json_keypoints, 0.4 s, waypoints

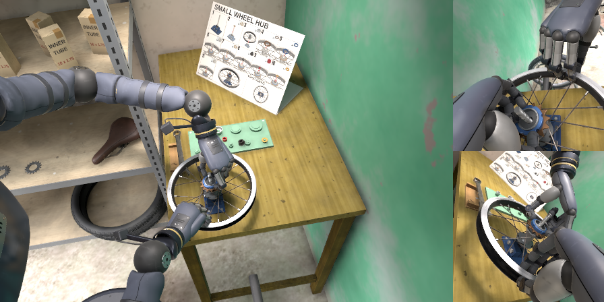R 409 162 79, 19 28 -94, 51 79 34, 9, tips 15 33 124, 20 57 126, 4 58 125, -12 59 122, -28 54 109. L 475 261 97, -19 -13 -97, -46 89 -3, 22, tips 17 -21 107, 16 -73 107, 6 -44 71, -10 -40 63, -21 -40 57. Base. Camera 475 -289 897, 6 63 -77, 98 -17 -6
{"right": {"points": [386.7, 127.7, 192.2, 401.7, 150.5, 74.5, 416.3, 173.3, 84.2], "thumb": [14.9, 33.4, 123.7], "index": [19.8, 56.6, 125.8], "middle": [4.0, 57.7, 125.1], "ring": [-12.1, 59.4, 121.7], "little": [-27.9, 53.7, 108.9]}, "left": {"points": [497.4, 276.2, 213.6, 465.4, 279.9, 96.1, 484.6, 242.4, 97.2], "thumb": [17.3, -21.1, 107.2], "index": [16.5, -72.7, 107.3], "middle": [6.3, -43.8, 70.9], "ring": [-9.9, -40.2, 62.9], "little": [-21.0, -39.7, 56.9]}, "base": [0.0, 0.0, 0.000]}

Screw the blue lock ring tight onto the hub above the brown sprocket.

{"right": {"points": [387.3, 127.6, 192.0, 404.5, 153.9, 75.8, 414.6, 169.8, 82.6], "thumb": [16.5, 54.3, 115.7], "index": [19.9, 42.8, 120.9], "middle": [4.3, 51.8, 122.4], "ring": [-12.0, 58.3, 121.4], "little": [-27.8, 53.7, 108.9]}, "left": {"points": [500.1, 269.3, 212.6, 471.9, 273.7, 95.3, 477.7, 247.2, 96.0], "thumb": [18.7, -47.0, 95.4], "index": [21.6, -47.8, 95.2], "middle": [6.3, -43.9, 66.7], "ring": [-9.9, -40.2, 58.9], "little": [-20.9, -39.9, 54.0]}, "base": [-0.1, 0.0, 0.000]}
